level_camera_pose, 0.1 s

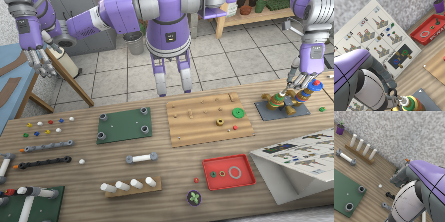R -424 346 442, 0 100 0, 14 0 -99, 96, tips 15 -12 123, 21 106 124, 4 106 125, -13 107 122. L 414 483 397, 0 100 0, 4 0 100, 13, tips 15 -32 124, 24 -60 125, 7 -61 125, -10 -42 59. Base. Camera 663, -8 85 52, 100 9 0
R394587361500600500514500401096t500500500i500500500m500500500r500500500 L604621349500600500504500600013t500500500i500500500m500500500r500500500 B500500500

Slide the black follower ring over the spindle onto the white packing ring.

L603622349500600500504500600000t501494499i499502500m500503499
